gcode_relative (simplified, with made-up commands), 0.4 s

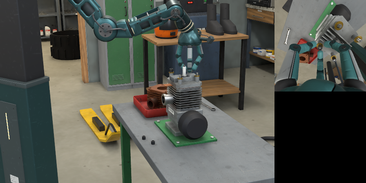R 407 -411 256, 0 0 -100, -85 52 0, 26, tips 0 -21 152, 19 11 152, -18 11 152. Base. Camera -1030 -1163 664, 78 55 -30, 57 -82 -3

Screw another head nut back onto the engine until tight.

G91 G1 X-2.5 Y5.6 Z19.8 A0.0 B0.5 C0.4 S25.8
